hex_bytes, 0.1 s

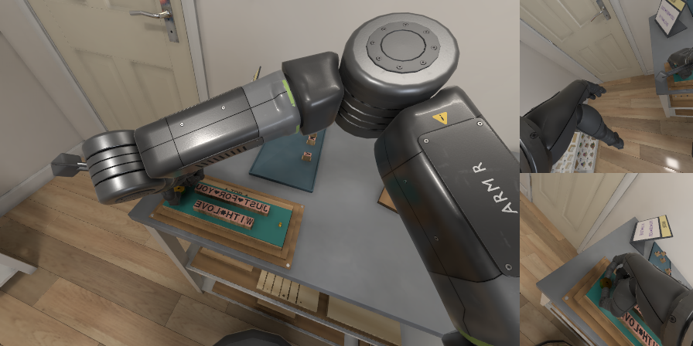R -157 377 268, 0 100 0, 5 0 100, 8, tips 15 31 107, 21 64 109, 7 45 70, -10 42 62, -21 41 57. L -379 129 114, 0 100 0, 20 0 -98, 96, tips 15 12 123, 21 -106 124, 4 -106 125, -13 -107 122, -28 -104 102. Base. Head -12 35. Camera 405, 4 75 66, 100 -5 0

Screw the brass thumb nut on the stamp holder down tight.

800800800800800800FFF80C7FC7FE7F1800801800800800800800800800800800800800800800800800000800800800800800800800800800800800800800800800800800800800800
